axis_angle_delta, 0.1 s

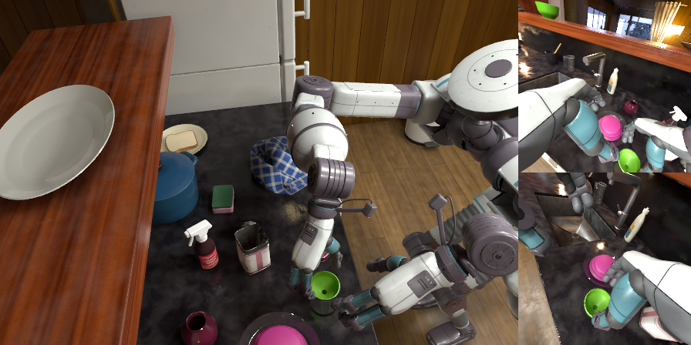R 708 259 137, -22 6 -97, 87 47 -16, 74, tips 21 11 153, 30 105 154, 6 105 154. L 679 375 266, 38 -54 -75, -82 -58 0, 97, tips 21 0 154, 30 -116 155, 5 -117 155. Camera 914 765 1008, -12 -71 -69, -97 23 -7

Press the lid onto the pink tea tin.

right position: 0.1 -0.4 1.0; rotation: 0.69 -0.09 -0.71 0.7; gripper: 7.4; thumb: 0.0 -0.1 0.0; index: 0.0 0.0 0.0; middle: 0.0 -0.1 0.0
left position: -0.4 -1.3 -0.4; rotation: 0.13 0.99 -0.02 0.5; gripper: 9.7; thumb: 0.0 0.0 0.0; index: 0.0 0.0 0.0; middle: 0.0 0.0 0.0
